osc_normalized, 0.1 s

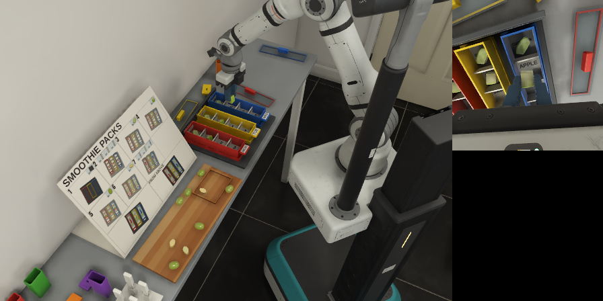R 475 277 940, -1 0 -100, 51 -86 -1, 20. Base. Camera -616 748 2003, 61 -25 -75, -38 -92 0

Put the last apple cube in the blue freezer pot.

[0.000, 0.000, 0.000, 0.000, 0.000, 0.000, 0.65, 0.000, 0.000, 0.000]
